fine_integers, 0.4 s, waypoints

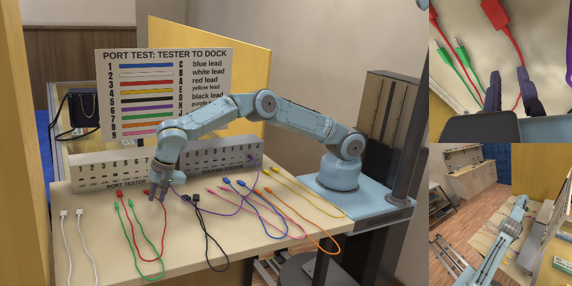R 806 30 30, 29 -2 -96, -96 -1 -29, 22. Base. Camera 1057 973 599, -39 -84 -38, -91 41 5
80605,3037,2955,-20818,20575,-3276,2199,0,0,0

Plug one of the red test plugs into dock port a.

78927,78,7670,-25214,19060,-3629,2199,1,-4,-1
